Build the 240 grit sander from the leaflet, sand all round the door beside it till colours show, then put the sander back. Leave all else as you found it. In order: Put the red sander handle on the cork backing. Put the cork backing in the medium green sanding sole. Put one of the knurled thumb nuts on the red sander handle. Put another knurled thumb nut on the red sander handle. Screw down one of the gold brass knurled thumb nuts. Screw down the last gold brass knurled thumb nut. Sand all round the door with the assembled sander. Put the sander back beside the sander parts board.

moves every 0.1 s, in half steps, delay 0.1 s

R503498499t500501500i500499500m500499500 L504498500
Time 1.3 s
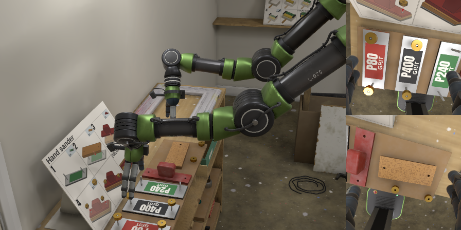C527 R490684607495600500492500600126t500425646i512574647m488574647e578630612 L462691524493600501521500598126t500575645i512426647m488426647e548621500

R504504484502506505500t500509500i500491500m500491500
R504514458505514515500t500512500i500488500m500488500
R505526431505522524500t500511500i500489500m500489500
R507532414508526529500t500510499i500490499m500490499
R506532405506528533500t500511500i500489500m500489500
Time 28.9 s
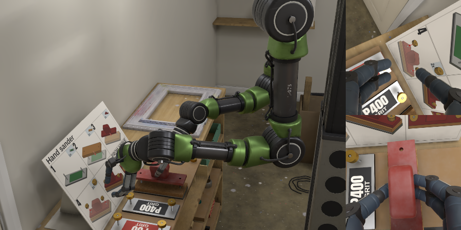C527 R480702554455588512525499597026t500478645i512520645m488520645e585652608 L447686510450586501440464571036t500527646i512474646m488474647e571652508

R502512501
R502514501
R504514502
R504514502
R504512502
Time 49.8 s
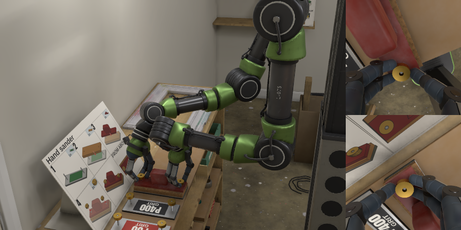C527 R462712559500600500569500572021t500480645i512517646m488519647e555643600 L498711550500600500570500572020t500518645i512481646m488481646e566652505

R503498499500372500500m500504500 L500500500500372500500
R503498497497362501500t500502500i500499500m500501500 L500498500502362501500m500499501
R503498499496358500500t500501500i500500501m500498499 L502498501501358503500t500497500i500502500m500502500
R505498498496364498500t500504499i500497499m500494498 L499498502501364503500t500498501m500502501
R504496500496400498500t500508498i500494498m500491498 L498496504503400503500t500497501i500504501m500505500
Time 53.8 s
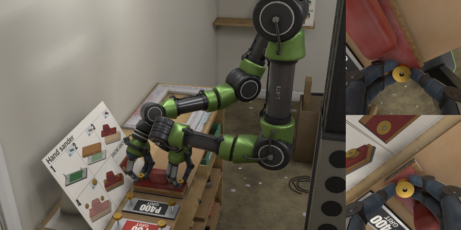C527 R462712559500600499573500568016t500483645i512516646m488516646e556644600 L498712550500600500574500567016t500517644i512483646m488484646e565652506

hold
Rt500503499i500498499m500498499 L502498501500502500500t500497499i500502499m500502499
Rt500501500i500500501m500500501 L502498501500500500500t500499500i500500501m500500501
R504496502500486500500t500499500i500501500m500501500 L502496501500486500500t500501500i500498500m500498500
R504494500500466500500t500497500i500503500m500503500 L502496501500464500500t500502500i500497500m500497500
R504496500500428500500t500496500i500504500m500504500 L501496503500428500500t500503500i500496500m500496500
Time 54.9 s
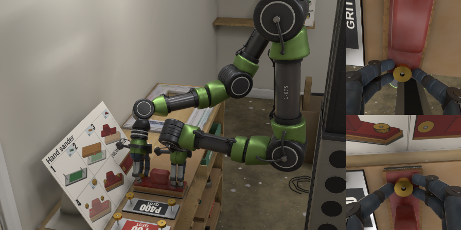C527 R463712559500600501514499599025t500478645i512521646m488520646e547639600 L497711551501600499514501599026t500522645i512479647m488479647e575651502

R505494498496400498500t500504500i500496500 L499496502503400503500t500495500i500505500m500505500
Ri500496500m500496500 Lt500498500i500501500m500501500
R504496502498492499500t500501500i500499500m500499500 L501498503503492503500t500496498i500502499m500501499
R502498501500528500500t500503499i500496499m500498499 L504498502501530503500t500493497i500505498m500504498
R501498503500570500500t500504498i500495498m500497498 L504500502499570502500t500490496i500508497m500507497
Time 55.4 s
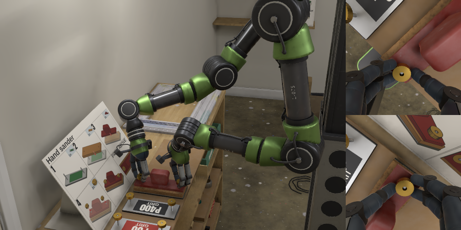C527 R463711559500600500454500589019t500482645i512519647m488517647e535630597 L497711550500600500454500589020t500519646i512481647m488482647e582650497

R501498503500604500500t500502499i500497499m500499499 L504498502499604502500t500492497
R501498503500628500500t500503498m500499499 L504498502500628500500t500491497i500509497m500506498
R502498501499638502500t500504498i500497498m500498499 L504498502500638500500
R500498500499642502500t500505498i500496498 L504498502501642498500
R501496498498634504500t500503499i500497499 L504496502501636498500t500494498i500507498m500504499
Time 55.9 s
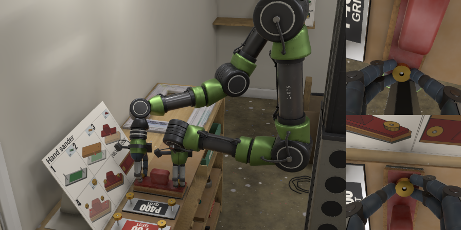C527 R463712560501600501520499598018t500482644i512518646m488516646e547640600 L497712550499600499520501598017t500516644i512482646m488484645e575651502

R499496497497598503500t500501500i500499500m500499500 L504496502501600498500t500498500i500502500m500501500
Rt500499500i500501500m500501500 Lt500501500i500499500m500499500
R501496498499508502500t500497500i500502500m500503500 L502498501501508498500t500502500i500498500m500498500
R503498499499472502500t500497500i500503500m500503500 L502498501501472498500t500503500i500497500m500497500
R504498500500432500500i500502500 L502498501500430500500
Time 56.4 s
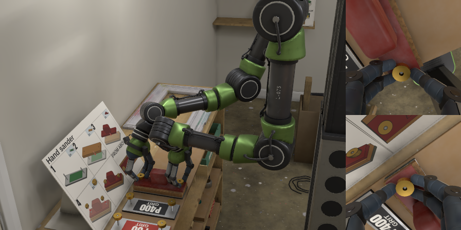C527 R462711559500600500572500569020t500481644i512520646m488518646e556644600 L498711550500600501573500569020t500518645i512480647m488482646e565652505

R504500500500396500500 L501498503500396500500t500502500
R504498500500372500500t500499500i500501500m500502500 L501498503500372500500t500502500m500499500
R503496497498362499500t500498501m500502501 L499498502500362500500t500501500i500502499m500500501
R503496499498358499500t500501500i500497499m500499500 L500498500502358501500i500502500
R503496497496364498500t500501501i500497500m500498501 L500498500501366503500t500497501i500504500m500503501
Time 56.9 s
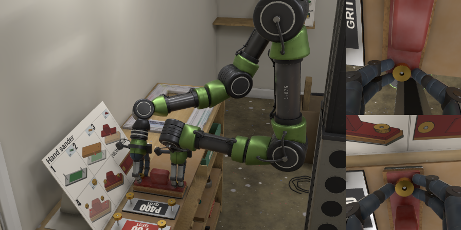C527 R463712559500600501514499599025t500478644i512522646m488520646e547639599 L497711551500600499514501599025t500521645i512478647m488480646e575651502

R505496498496400498500t500503500i500496500m500496500 L499498502503400503500i500504500m500505500
Rt500503501i500496501m500496501 Lt500501500i500502500m500501500
R504496502498492499500t500504500i500496500m500501500 L501498503503492503500t500498499i500501499m500502499
R504496502500528500500t500501499i500499499m500499499 L504498502501528503500t500495497i500504498m500504498
R503498503500570500500t500504498i500496498m500496498 L504498502499570502500t500492497i500506498m500507497
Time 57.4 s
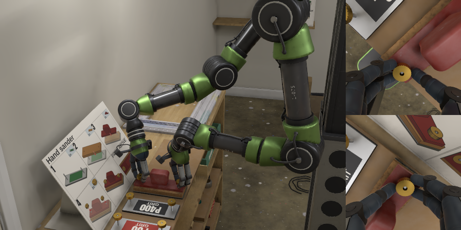C527 R463711559500600500456500590019t500482645i512518647m488518647e536631597 L497711550500600500456500590020t500519645i512482646m488482647e582650497

R501498503500604500500t500507497i500494497m500493498 L504498502500604500500t500494498i500505499m500505498
R502498501500628500500t500507497i500493498m500493498 L503498503500628500500t500494498m500505498
R502498501500638500500t500507497 L503496503500638500500t500493498i500506498m500506498
R502498501497642501500t500508497i500493498m500494498 L504496502502642501500i500507498m500507498
R501498498497636503500t500505499i500495499m500495499 L504496502501636498500t500495498i500505498m500505498
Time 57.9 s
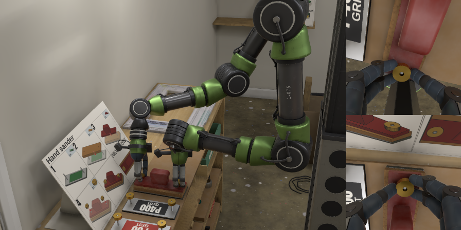C527 R462711560501600501519499598016t500484644i512517646m488516646e547639600 L497712550499600499519501598017t500517644i512483646m488484646e575651502

R502496496497600503500t500502500i500498500m500498500 L502496501501602498500t500498500i500502500m500502500
R502496496498556504500t500499500i500501500m500501500 Lt500501500i500499500m500499500
R502498496498510504500t500498500i500502500m500503500 L502496501501510498500t500502500i500497500m500497500
R503498499501474503500t500497500i500503500m500503500 L501498503501472498500t500503500i500496500m500497500
R504498500500432500500 L501498503500430500500i500497500
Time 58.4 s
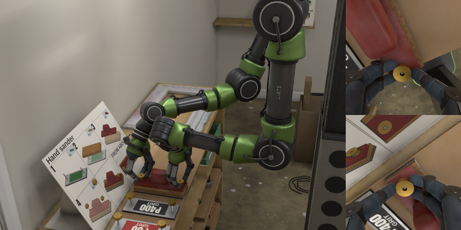C527 R462711559500600499571500570019t500482644i512519646m488518646e556644600 L498711550500600501571500570021t500519645i512482646m488481646e566652505

R504498500500396500500t500499500 L500500500500396500500t500501500
R503498499500372500500t500499500i500501500m500502500 L502498501500374500500
R503498499497362501500t500502500i500499500m500500499 L502498501500364500500t500501500
R503496499496358500500m500499500 L501498503502360501500t500501501m500499500
R503496499496364498500t500502501i500496500m500497500 L499498502502364501500t500498501i500503500m500503500
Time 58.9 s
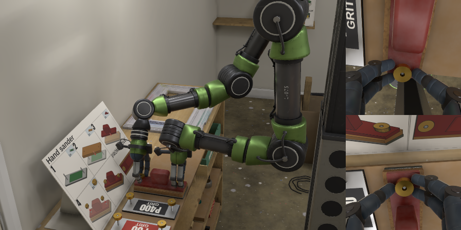C527 R463712559500600501514498599023t500480644i512520646m488520646e547639599 L497711550500600499514501599024t500521645i512479646m488480646e575651502

R503494499496400498500t500503501i500496500m500497501 L499496502503400503500i500504500m500504500
Rt500500501i500499500m500501501 L499496502t500495500
R504496500498492499500t500502499i500498499m500498499 L501498503501492503500t500499500i500501500m500500501
R504498502500528500500t500506497i500494498m500495498 L504498502501528503500t500496498i500502499m500503499
R502498501500570500500t500509496i500491497m500493497 L504500502499570502500t500493497i500505498m500506497
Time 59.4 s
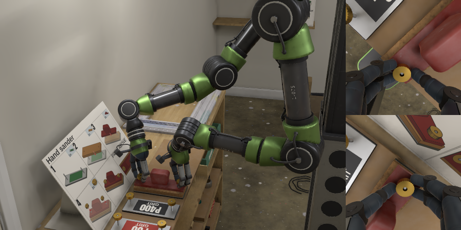C527 R463711559500600500456500590019t500482645i512519647m488518646e536631597 L497711550500600500456500590020t500519646i512482646m488482647e582650497

R502498501500604500500 L504500502500604500500t500490496i500507498m500509497
R502498501500628500500t500509497i500491497m500493498 L504498502500628500500i500507498
R502496501500638500500 L504498502502638501500
R500496500499642502500 L504498502503642499500
R501496498498634504500 L504496502501636498500
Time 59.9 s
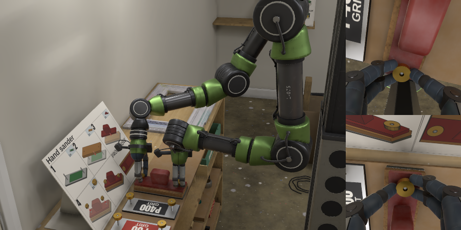C527 R463712559501600501520499598017t500483644i512517646m488517646e547640600 L497712550499600499520501598016t500516644i512483646m488484646e575651502

R499496497498598504500 L504496502501600498500
hold
R501496498498524504500
hold
hold
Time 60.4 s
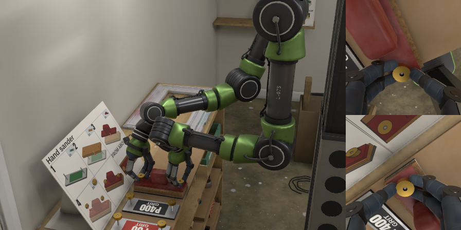C527 R462711559501600500573500568017t500483644i512517646m488517646e556644600 L498711550500600501573500568016t500517644i512484646m488484646e565652505

hold
hold
Rt500504498i500496498m500497499 L502498501500502500500t500496499i500503499m500504499
Rt500501500i500499500m500499500 L502498501500500500500t500501500i500501500m500501500
R504498502500486500500t500498500i500502500m500502500 L502498501500486500500t500502500i500498500m500498500
R504498502500464500500t500497500i500503500m500503500 L502498501500466500500t500503500i500497500m500497500
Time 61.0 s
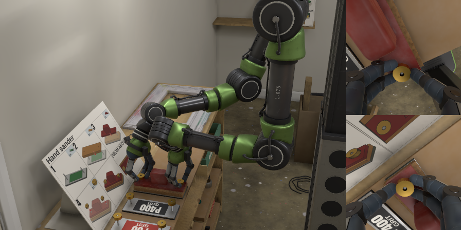C527 R462711559500600500574500568019t500482645i512518647m488517646e556644600 L497711550500600501574500567018t500518645i512483646m488484646e565652506

R504498502500428500500t500497500i500503500m500504500 L501498503500428500500t500503500i500496500m500496500
R504498502500396500500m500503500 L499498502500396500500t500502500
R502498501500374500500t500498500i500502500 L499498502500372500500m500497500
R503498499498362499500t500499500i500499500 L500498500500362500500m500501500
R503496499498358499500t500500501i500499500m500499501 L502498501502360501500t500501501i500500501m500500501
